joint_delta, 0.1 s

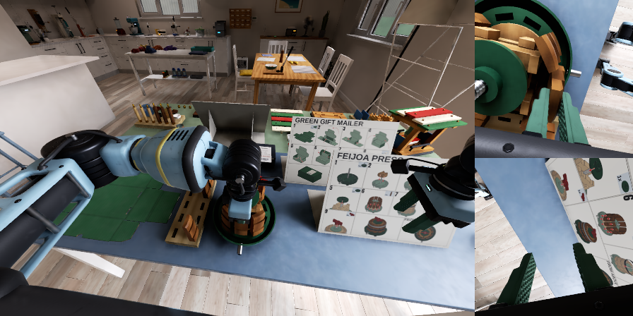R joints 123 74 -96 118 -87 91 -34, 419 -375 220, 0 -1 -100, 98 -22 0, 48. L joints 108 19 -89 111 -96 91 0, 402 24 168, 0 -1 -100, -100 2 0, 13. Torso joints 431. Base. Camera 184 10 587, 73 9 -67, 12 -99 0

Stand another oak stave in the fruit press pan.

L497500497495496497496487 B500500500
